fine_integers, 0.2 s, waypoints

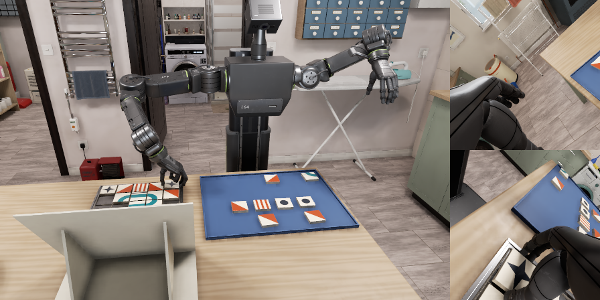R 405 -369 890, 0 -14 -99, -1 99 -14, 47, tips 13 9 105, 20 68 106, 5 68 105, -8 35 47, -18 35 43. L 417 323 1187, 0 0 -100, -100 -1 0, 81, tips 13 10 103, 18 -89 104, 3 -90 105, -11 -90 102, -24 -88 86. Base. Camera 1355 -296 1475, -89 11 -44, 12 99 0
40539,-36936,89042,172,-31338,2176,4710,1256,855,10476,2018,6814,10560,513,6836,10529,-824,3533,4697,-1850,3532,4278,41700,32298,118721,-22309,22115,17,8060,1267,1036,10330,1774,-8905,10425,335,-8955,10525,-1055,-9011,10210,-2366,-8788,8574,0,0,0

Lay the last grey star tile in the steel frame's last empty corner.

40525,-36913,89175,179,-31326,2191,4977,1256,703,10475,2017,7064,10550,513,7082,10527,-835,3461,4750,-1824,3534,4272,41712,32286,118717,-22316,22121,8,8060,1266,1035,10330,1775,-8905,10425,335,-8954,10525,-1056,-9011,10210,-2367,-8788,8574,-1,5,-1
